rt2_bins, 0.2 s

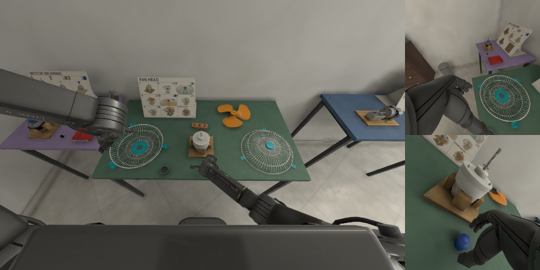R 463 -34 40, 0 0 -100, 96 -27 0, 52, tips 13 7 105, 20 72 106, 5 70 105, -8 34 55, -18 33 50. L 402 286 432, 48 -10 -87, 20 -95 22, 81, tips 13 10 103, 18 -89 104, 3 -89 105, -11 -90 102, -24 -88 86. Base. Head 0 54. Camera 126 1 820, 58 0 -81, 0 -100 0

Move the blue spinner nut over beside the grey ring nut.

0 129 128 118 128 128 128 111 128 129 128 128 127 128 128 126 128 128 128 128 128 128 128 128 128 128 128 128 128 0 128 128 128 128 128 128 128 128 128 128 128 128 128 128 128 128 128 128 128 128
